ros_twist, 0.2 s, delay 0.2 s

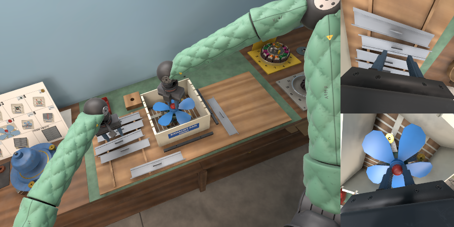R 731 -334 121, 0 0 -100, -98 -22 0, 28. L 853 -55 90, 0 0 -100, 44 90 0, 54. Base. Camera 289 65 879, 45 -38 -81, -75 -65 -11

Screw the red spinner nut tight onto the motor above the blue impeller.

right_twist: {linear: {x: -0.002, y: 0.001, z: 0.000}, angular: {x: 0.00, y: 0.00, z: -1.50}}
right_gripper: {position: 0.018}
left_twist: {linear: {x: 0.000, y: 0.000, z: 0.000}, angular: {x: 0.00, y: 0.00, z: 0.00}}
left_gripper: {position: 0.054}
cmd_vel: {linear: {x: 0.000, y: 0.000}, angular: {z: 0.00}}
